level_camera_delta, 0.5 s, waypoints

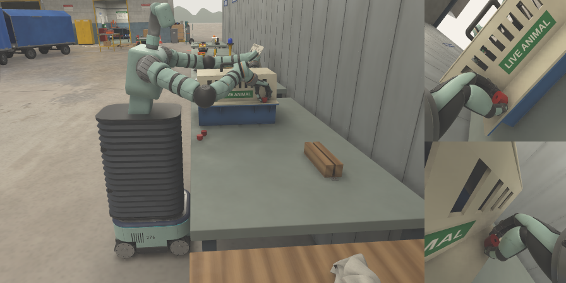R 252 362 1480, 22 97 8, 90 -24 36, 21, tips 11 22 104, 19 55 105, 4 57 106. L 238 362 1816, -1 97 -25, 2 25 97, 21, tips 15 -23 104, 18 -58 106, 3 -54 106. Base. Camera 507, -1 37 93, 100 2 0

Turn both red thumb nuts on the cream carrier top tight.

R500499500500506499485t504511497i499490497m500491497 L499501500501506499485t496487496i499511497m500507497 B500500500
